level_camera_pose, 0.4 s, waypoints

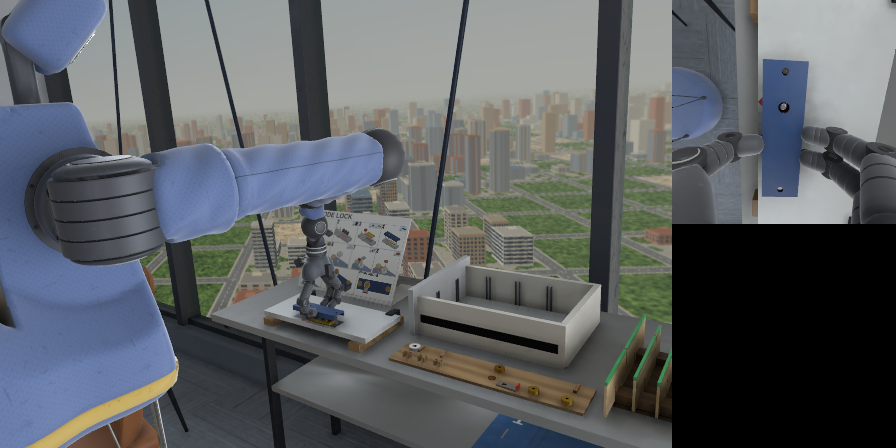R -91 616 1488, -1 100 2, 64 0 76, 41, tips 0 -34 159, 15 29 160, -15 29 160. Base. Camera 684, -2 23 97, 100 8 0
R477654622499600502564500576041t500500500i500500500m500500500 B500500500

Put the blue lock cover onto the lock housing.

R477656622499600501565500576027t500509497i500493497m500492497
